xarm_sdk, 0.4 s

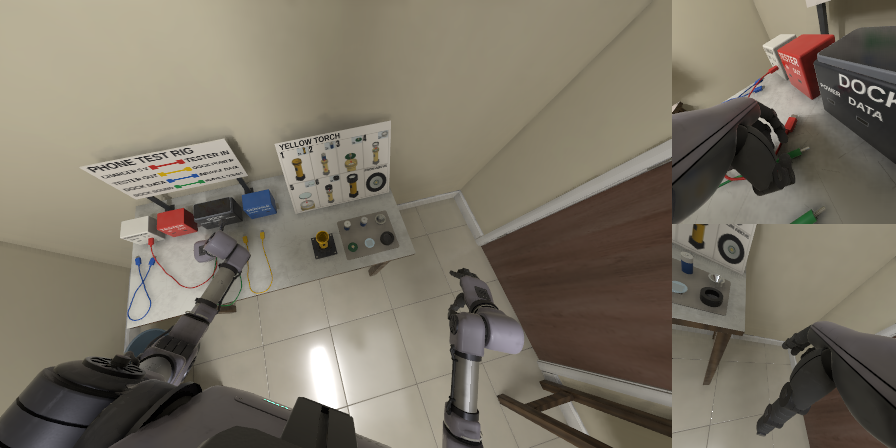R 383 -325 132, 0 0 -100, 100 0 0, 96, tips 15 -12 123, 26 105 124, 5 106 125, -16 106 122, -40 102 103. L 297 539 18, 17 10 -98, 41 -91 -2, 6, tips 15 -31 109, 22 -62 110, 5 -43 74, -11 -40 66, -27 -37 59. Base. Head 17 69. Camera 214 17 876, 35 11 -93, 30 -96 0
right.set_servo_cartesian([382.8, -325.1, 131.9, -179.9, -0.1, 90.0])
right.set_gripper_position(850)
right.move_thumb(15.0, -12.0, 123.1)
right.move_index(25.9, 105.4, 124.4)
right.move_middle(5.0, 106.2, 125.3)
right.move_ring(-16.1, 106.2, 121.7)
right.move_little(-39.7, 102.0, 103.2)
left.set_servo_cartesian([296.7, 539.5, 18.0, -178.5, -11.1, 23.9])
left.set_gripper_position(53)
left.move_thumb(15.2, -31.5, 108.6)
left.move_index(22.2, -61.6, 109.6)
left.move_middle(5.0, -43.4, 74.4)
left.move_ring(-11.3, -40.1, 66.1)
left.move_little(-27.0, -37.4, 59.3)
base.move(0.0, 0.0, 0.0)
head.move(17.2, 68.6)

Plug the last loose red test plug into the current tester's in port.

right.set_servo_cartesian([382.8, -325.4, 132.2, -179.9, 0.0, 90.0])
right.move_thumb(15.0, -11.9, 123.1)
left.set_servo_cartesian([293.4, 539.6, 2.6, -178.6, -11.1, 22.4])
left.set_gripper_position(50)
left.move_thumb(15.9, -30.9, 108.2)
left.move_index(21.9, -61.4, 110.2)
left.move_middle(5.0, -44.0, 74.3)
left.move_ring(-11.3, -40.1, 66.5)
left.move_little(-27.1, -37.7, 60.1)
base.move(0.1, 0.1, 0.0)
